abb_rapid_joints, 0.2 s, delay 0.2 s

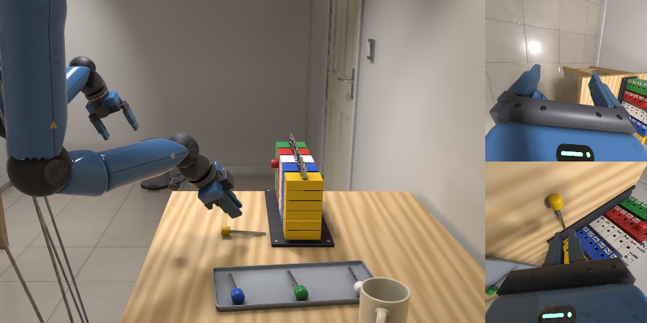R joints -18 -12 101 -10 -51 62, 488 -112 84, 64 7 -76, 48 75 47, 14. L joints 43 -7 120 16 -89 -168, 404 432 183, 47 6 -88, 71 -63 33, 94. Torso joints 792. Base. Camera -95 -1046 529, 52 80 -28, 84 -54 0
T_ROB_R: MoveAbsJ [-18.5,-11.9,101.5,-10.3,-50.5,62.4], vmax, fine, tool0;
T_ROB_R: g_MoveTo 14.4;
T_ROB_L: MoveAbsJ [42.7,-7.3,119.9,15.8,-88.9,-167.6], vmax, fine, tool0;
T_ROB_L: g_MoveTo 94.0;
Set_torso [792.3];
Set_base [0.0,0.0,0.0];

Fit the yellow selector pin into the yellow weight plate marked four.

T_ROB_R: MoveAbsJ [-24.6,-9.0,99.5,-17.9,-59.1,66.8], vmax, fine, tool0;
T_ROB_R: g_MoveTo 22.0;
T_ROB_L: MoveAbsJ [42.7,-7.2,119.8,15.8,-88.9,-167.6], vmax, fine, tool0;
Set_base [0.1,-0.1,0.0];
